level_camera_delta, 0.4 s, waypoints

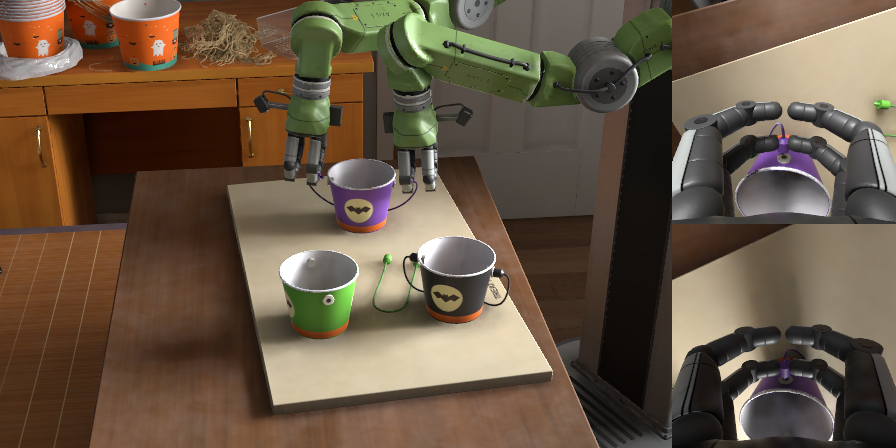R -65 832 1651, -11 99 -7, 12 9 99, 3, tips 18 -10 131, 18 9 130, -18 11 131, -18 -11 131. L 127 834 1629, 11 99 7, -12 8 -99, 4, tips 19 10 131, 18 -10 130, -18 -12 131, -18 11 131. Base. Camera 924, -1 49 87, 100 1 0

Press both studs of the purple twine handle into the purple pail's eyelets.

R505502500500500500499t500500500i500500500m500479486r500521486 L492500500500500500499t500500500i500500500m500515492r500485491 B500500500
